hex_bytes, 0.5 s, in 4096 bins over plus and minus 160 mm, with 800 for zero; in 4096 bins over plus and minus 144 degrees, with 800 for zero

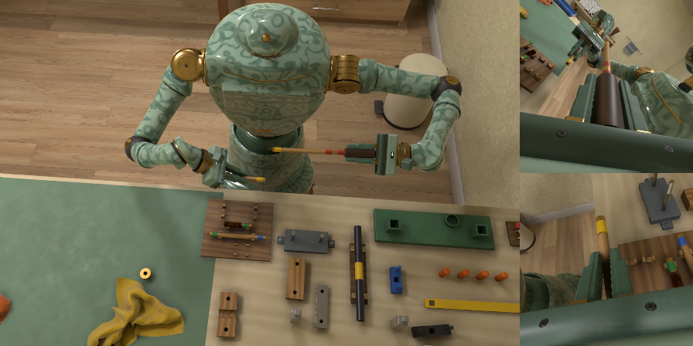R -45 1151 586, 80 59 -6, -6 -1 -100, 11. L 252 1037 605, -100 1 5, 4 -55 83, 25. Base. Camera 1295, 0 89 46, 100 0 0

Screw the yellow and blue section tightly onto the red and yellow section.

BCF6604EC800800800FFF800800800800800800FFF800800800
